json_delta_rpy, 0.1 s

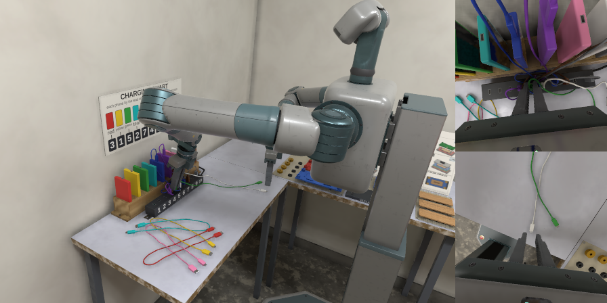R 359 -185 58, 0 0 -100, 29 -96 0, 24. L 662 93 65, 30 0 -95, 0 -100 0, 11. Base. Camera -51 961 733, 44 -80 -41, -86 -50 6

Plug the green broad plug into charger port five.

{"right": {"position": {"x": 0.4, "y": 0.8, "z": -9.7}, "rotation": {"roll": 0.0, "pitch": 0.0, "yaw": -0.6}}, "left": {"position": {"x": -1.1, "y": 0.1, "z": 5.5}, "grip": 0.14}}
